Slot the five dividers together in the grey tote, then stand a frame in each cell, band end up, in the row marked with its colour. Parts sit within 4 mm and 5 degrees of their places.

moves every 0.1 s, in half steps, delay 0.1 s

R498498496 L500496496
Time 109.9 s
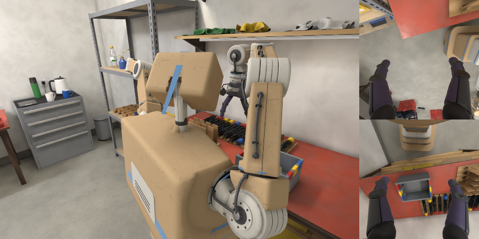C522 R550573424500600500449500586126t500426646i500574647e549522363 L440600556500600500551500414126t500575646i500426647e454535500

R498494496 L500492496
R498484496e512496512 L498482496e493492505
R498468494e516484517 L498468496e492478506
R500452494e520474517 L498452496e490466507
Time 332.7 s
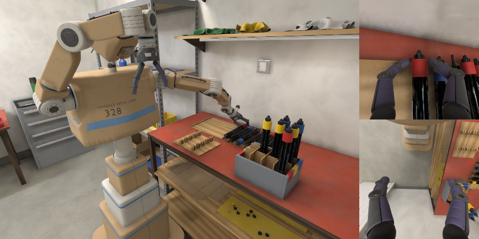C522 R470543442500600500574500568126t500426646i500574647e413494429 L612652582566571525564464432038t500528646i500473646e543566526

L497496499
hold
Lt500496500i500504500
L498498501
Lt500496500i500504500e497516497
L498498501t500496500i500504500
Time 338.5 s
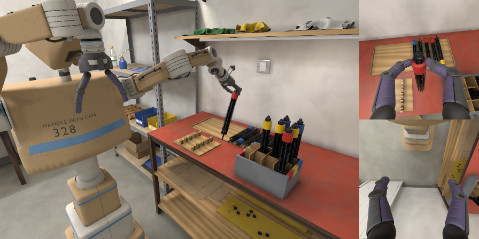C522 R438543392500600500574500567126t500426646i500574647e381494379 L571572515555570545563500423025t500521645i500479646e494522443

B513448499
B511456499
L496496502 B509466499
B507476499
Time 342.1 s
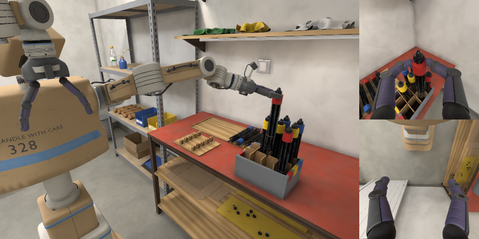C522 R422543367500600500574500567126t500426646i500574647e365494355 L589552433595531494493500400025t500521645i500479646e474528408

hold
hold
hold
hold
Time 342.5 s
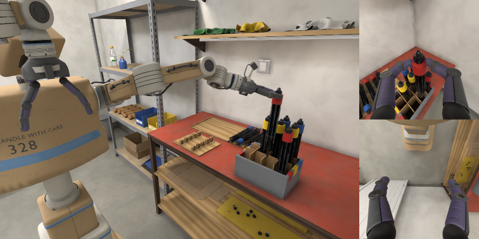C522 R422543367500600500574500567126t500426646i500574647e365494355 L589552433595531494493500400025t500521645i500479646e474528408

hold
L500506500499500498500
L504520498500500496500
L506542500500500494500
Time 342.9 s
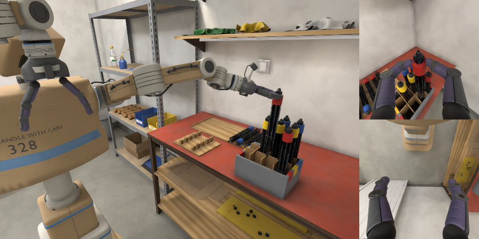C522 R422543367500600500574500567126t500426646i500574647e365494355 L590554433595530494493500400025t500521645i500479646e474528408

L506558498
L502578499
L498584501e511554495
L496588502e513552499
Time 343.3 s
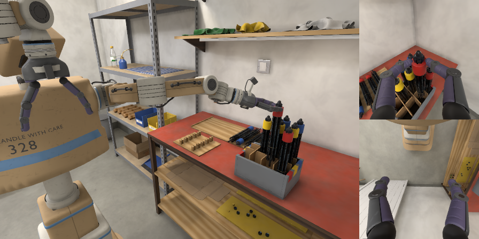C522 R422543367500600500574500567126t500426646i500574647e365494355 L592567432596528494493500400025t500521645i500479646e476537407

L496580500e511550500
L496564500e507544501
L496548500e506532504
L496532500
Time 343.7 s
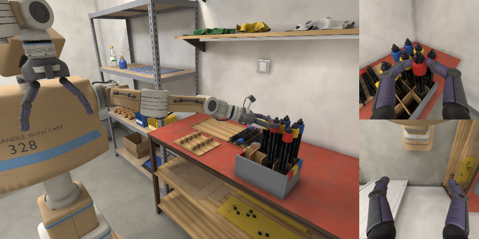C522 R422543367500600500574500567126t500426646i500574647e365494355 L592583432596528494493500400025t500521645i500479646e477547406

L496518500
L496510500
L496504502
hold
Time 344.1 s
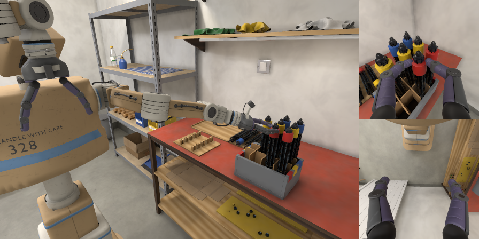C522 R422543367500600500574500567126t500426646i500574647e365494355 L592588432596528494493500400025t500521645i500479646e477550406

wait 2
L496500500t500481492i500529487
L496502500t500493498i500511497
Lt500501500i500499500
L498500501t500503500i500497500
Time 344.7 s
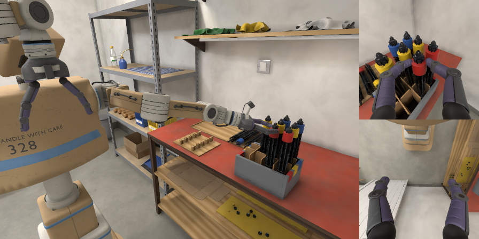C522 R422543367500600500574500567126t500426646i500574647e365494355 L591588432596528494493500400026t500521645i500479646e477550406

L498498501t500504500i500496500
hold
L496492500
Lt500502500i500498500
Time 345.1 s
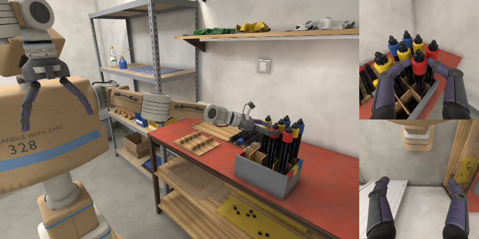C522 R422543367500600500574500567126t500426646i500574647e365494355 L592589432596528494493500400034t500526645i500475646e477550406

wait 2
Lt500501501
Li500499501
L496494500
hold
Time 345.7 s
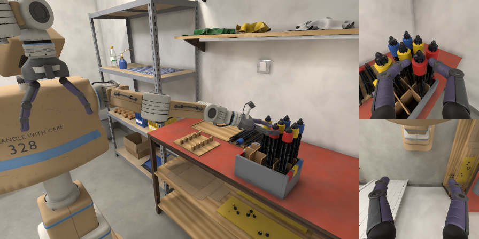C522 R422543367500600500574500567126t500426646i500574647e365494355 L592588432596528494493500400039t500528646i500472646e477550406

hold
hold
L479482502
L460468504
L443460509498498501500
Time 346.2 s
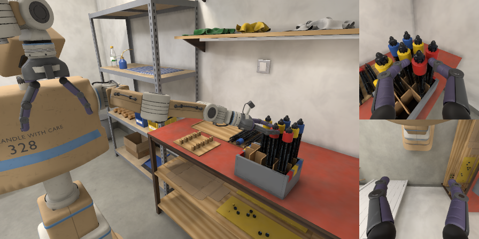C522 R422543367500600500574500567126t500426646i500574647e365494355 L591587432596528494493500400039t500528646i500472647e477550406

L438462518497496503500
L435468536498490510500e476462484
L434478554495486515500e485454495
L431492577491480521500e497452508
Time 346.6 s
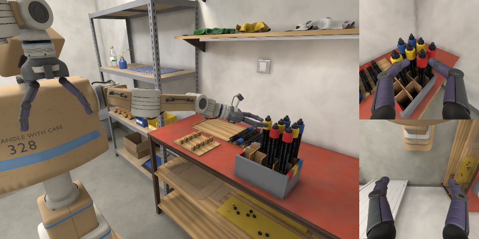C522 R422543367500600500574500567126t500426646i500574647e365494355 L579581436595531496496499400039t500528646i500472647e470543401

L432506592487476525500e515454524
L439516597485478526500e528454540
L446522599484480524500e538456554
L450532602481480523500
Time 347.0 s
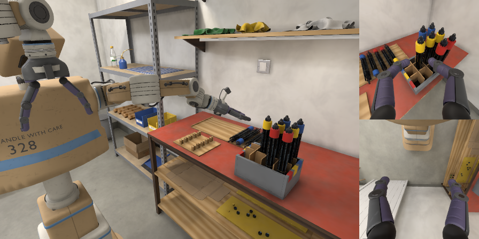C522 R422543367500600500574500567126t500426646i500574647e365494355 L566582454589545507512492401039t500528646i500472647e472534404

L454540602481480521500
L460550595482482519500
L464560594481482517500
L469568585482482514500
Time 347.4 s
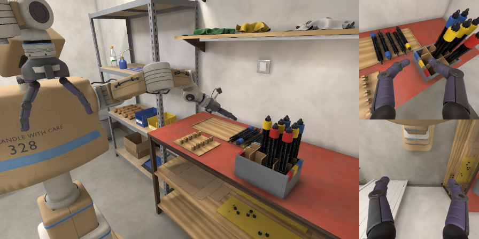C522 R422543367500600500574500567126t500426646i500574647e365495355 L557591474580558512527482405039t500528646i500472647e482529418

L469574585484482513500e543522577
L471578580485480511500
L470582578486480508500
L471584575486478508500
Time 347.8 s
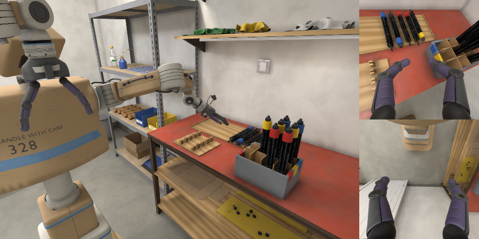C522 R422543367500600500574500567126t500426646i500574647e365494355 L552607491573567514541474412039t500528646i500472647e491533434

L473582574487478505500
L472584573487478505500
L473580570487480505500e515544576
L475572565486482504500
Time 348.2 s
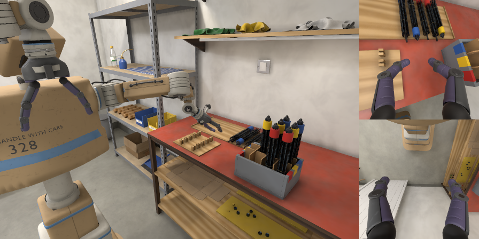C522 R422543367500600500574500567126t500426646i500574647e365494355 L547625507567572518555468423039t500528646i500472647e496543448

L479558554488486503500
L485532532494492500500
hold
hold
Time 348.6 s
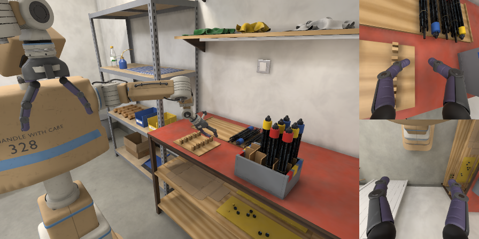C522 R422543368500600500574500567126t500426646i500574647e365494355 L543638518564575519563464431039t500528646i500472647e497550461

hold
hold
B500505500
B501513500
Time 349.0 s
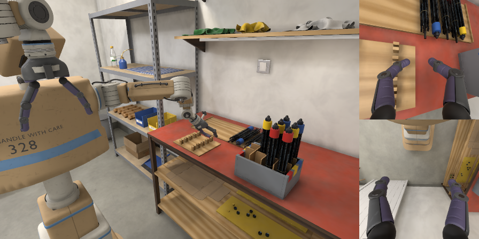C522 R422543367500600500574500567126t500426646i500574647e365494355 L543638518564575519563464431039t500528646i500472647e497550461

B502523500
B503532500
B504541500
B504548501
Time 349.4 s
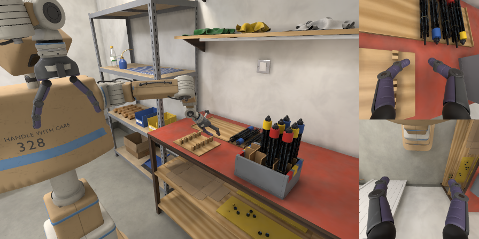C522 R428543372500600500574500567126t500426646i500574647e372495360 L550638523564575519563464431039t500528646i500472647e504550466

L497496499 B504554501
B505559501
B505563501
B505565501
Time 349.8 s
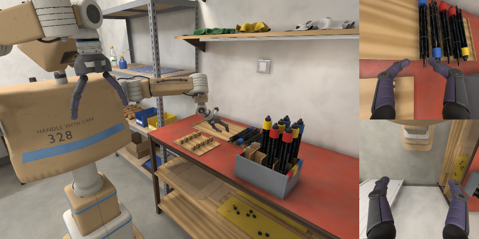C522 R446543385500600500574500567126t500426646i500574647e389495373 L566638536564575519563464431039t500528646i500472647e521550479

B505566500
B506564500
B505561501
B505557501
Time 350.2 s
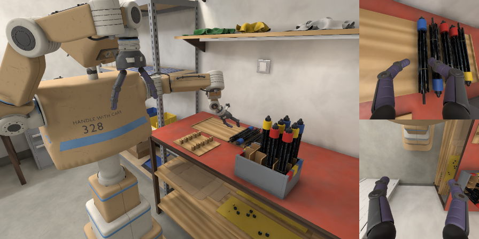C522 R467543402500600500574500567126t500426646i500574647e409494389 L588638553564575519563464431039t500528646i500472647e542550495

B504552501
B504544500
B503536500
B502528500
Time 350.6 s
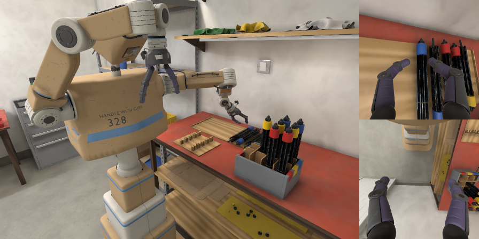C522 R484543415500600500574500568126t500426646i500574647e426494402 L605638566564575519563464432039t500528646i500472647e559550509

B501518501
B501508500
hold
hold
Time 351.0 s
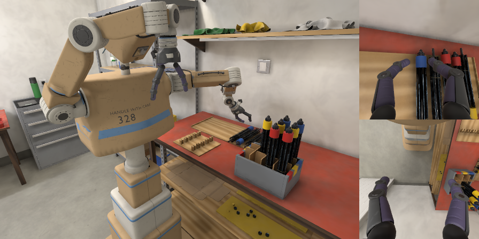C522 R491543420500600500574500568126t500426646i500574647e433494407 L611638572564575519563464432039t500528646i500472647e565550514

hold
hold
L509516501500502500500
R496498500 L519530499
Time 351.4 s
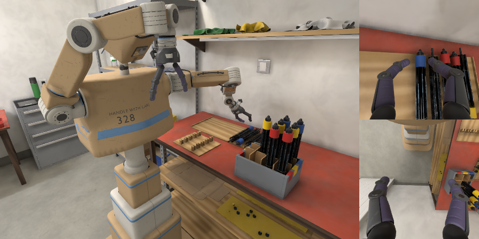C522 R490543420500600500574500568126t500426646i500574647e433494407 L611638571564575519563464431039t500528646i500472647e565550514

L523536497500502500500
L521532498
L517530499
L514528503
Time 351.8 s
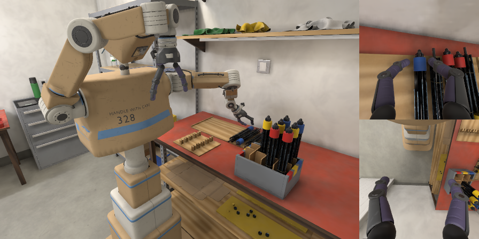C522 R491543420500600500574500568126t500426646i500574647e433494407 L616645571564575518562464430039t500528646i500472647e565555516

L513526501
L511522500
L506512500
hold
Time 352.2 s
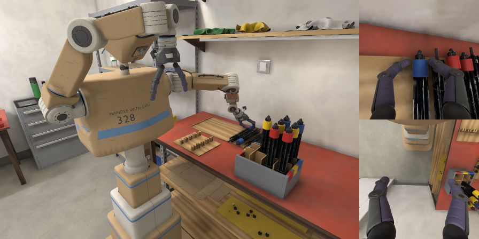C522 R490543420500600500574500568126t500426646i500574647e433494407 L619652571564575518562464430039t500528646i500472647e565559518

L501498497500502500500
Li500498501
hold
Lt500494500i500504501
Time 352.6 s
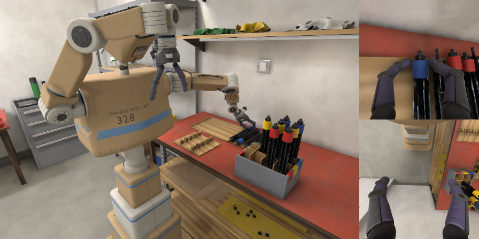C522 R490543420500600500574500568126t500426646i500574647e433494407 L619652571564575519562465430038t500528646i500474646e565560518

hold
L499500498t500494499i500505500
L497500499t500500499i500505500
Lt500494498i500507498
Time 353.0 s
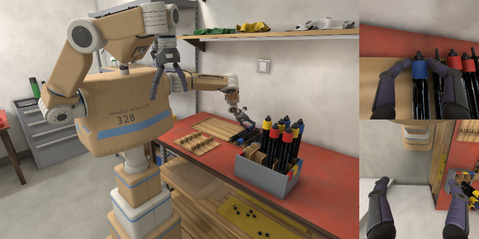C522 R490543420500600500574500568126t500426646i500574647e433494407 L620652571564575519562465430030t500524646i500477647e565560518

Lt500483494i500521492
Lt500473489i500534483
Lt500471487i500538480
L496494500
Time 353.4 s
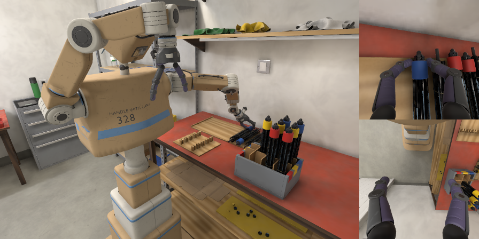C522 R491543420500600500574500568126t500426646i500574647e433494407 L620652571564575518562464430026t500522645i500479646e565560518

L496492500501500502500
L496490500503500503500t500475489i500535482
L497486497507500506500t500482493i500527489
L497482497510500509500t500488496i500518494
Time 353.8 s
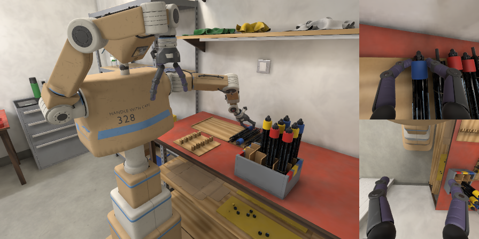C522 R491543420500600500574500568126t500426646i500574647e433494407 L620652571563575519562466430025t500521645i500479646e565559518

L498476496514500512500
L498474496514500513500
L500472496515500515500t500485494i500523491
L498472496517500515500t500482493i500527489
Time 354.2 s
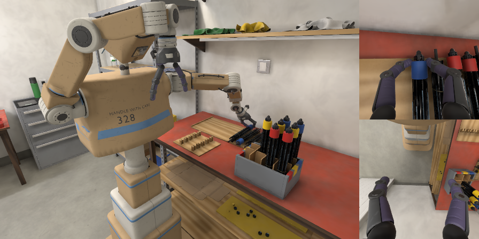C522 R490543420500600500574500568126t500426646i500574647e433494407 L620648570557578525564476427026t500522646i500478646e565557512

L498468496516500513500t500479491i500530486e501480471
L496462495514500513500t500477490i500534484e500478474
L493450494512500512500t500474488i500537480
L491438489509500511500t500473487i500538479
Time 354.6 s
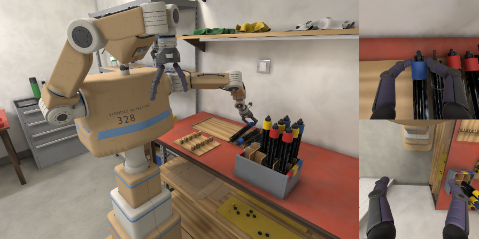C522 R491543420500600500574500567126t500426646i500574647e433495407 L619643570549580534566491425026t500521645i500479646e565553505

L486420487507500510500
L480406483503500507500
L471396478500500506500
L467394473498500505500e478420468
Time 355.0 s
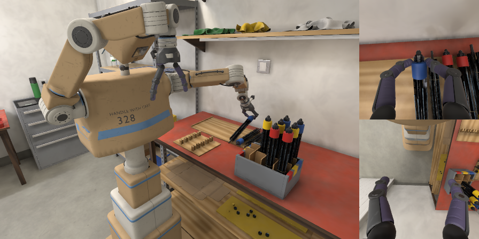C522 R491543420500600500574500568126t500426646i500574647e433495407 L617628567544581538566499425025t500521645i500479646e564543497

L459394465497500503500
L452398459495500504500
L443404452
L438410446496500506500
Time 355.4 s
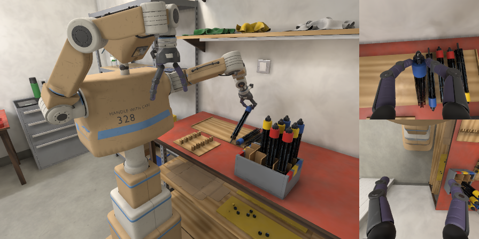C522 R490543420500600500574500568126t500426646i500574647e433494407 L609608561542583537566500425025t500521645i500479646e558527489

L430420438494500507500
L428428437494500507500e437442448
L427436435491500510500
L427444435488500514500
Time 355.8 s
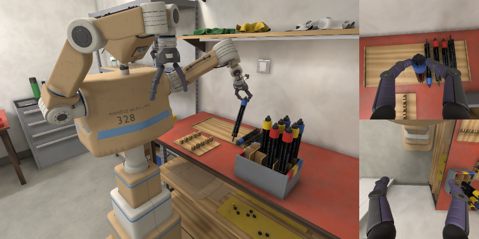C522 R490543420500600500574500568126t500426646i500574647e433494407 L596591549540585535566500425025t500521645i500479646e546514478

L430454436484502518500
L438466441481504523500
L447476446477506527500
L453486450474506531500
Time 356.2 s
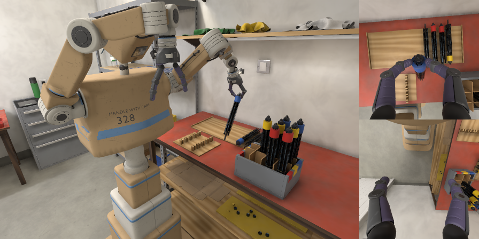C522 R490543420500600500574500568126t500426646i500574647e433494407 L582583536530592526565500424025t500521645i500479646e534505472

L458492457473506533500
L459494459473506533500e500472546
L461496458473506533500e503474549
L460496456475506532500e508480549
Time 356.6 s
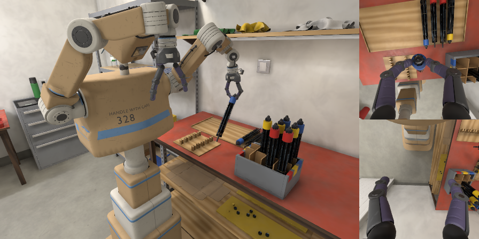C522 R491543420500600500574500568126t500426646i500574647e433494407 L573581526510599508562500422025t500521645i500479646e531499478

L462496457475506532500
L465496458476506532500
L472490455479506528500
L480482452483508522500
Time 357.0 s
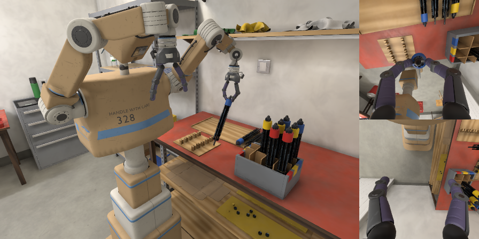C522 R490543420500600500574500568126t500426646i500574647e433494407 L566581517488599492559500419025t500521645i500479646e533496487

L493468447488508514500e488482533
L507456440493508505500e475474532
L527442436502510495500e467474520
L544434434509512485500e468480507
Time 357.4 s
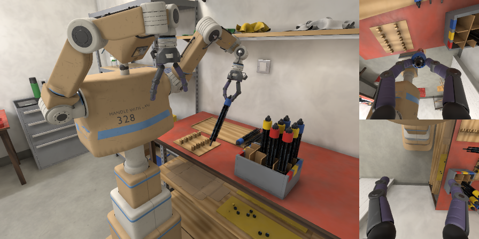C522 R490543420500600500574500568126t500426646i500574647e433494407 L564576506477596485554500416025t500521645i500479646e530492492

L556430431512512477500
L562430430512514473500
L564436432512516471500
L567440428512520471500
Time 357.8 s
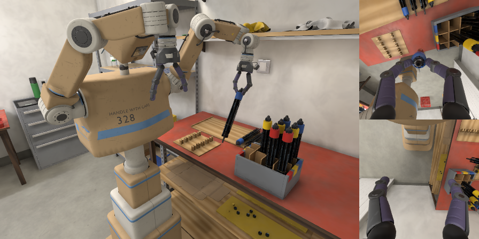C522 R490543420500600500574500568126t500426646i500574647e433494407 L575563493489599495547501412025t500521645i500479646e524489492

L567452426510524472500
L568460424508526473500
L566472424506528474500
L560480431505528476500
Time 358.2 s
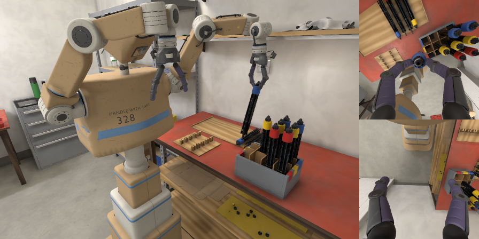C522 R490543420500600500574500568126t500426646i500574647e433494407 L590553477508600503532501405025t500521645i500479646e526491488

L548488445503528481500
L538494456501524487500
L524496470501516491500
L513498484500508494500t500474489i500539479
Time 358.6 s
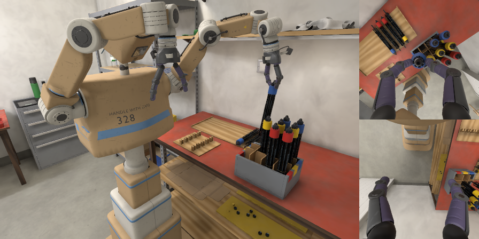C522 R490543420500600500574500568126t500426646i500574647e433494407 L602551465522597503513500401025t500521645i500479646e531496484

hold
L497496499
hold
hold
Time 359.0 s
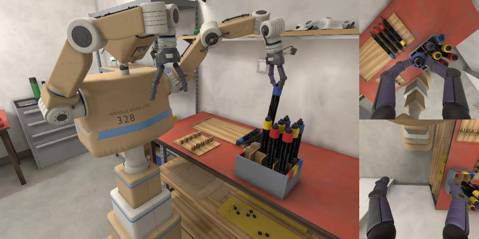C522 R490543420500600500574500568126t500426646i500574647e433494407 L604551463525597502510500400025t500521645i500479646e532497483

hold
hold
L494498502
hold
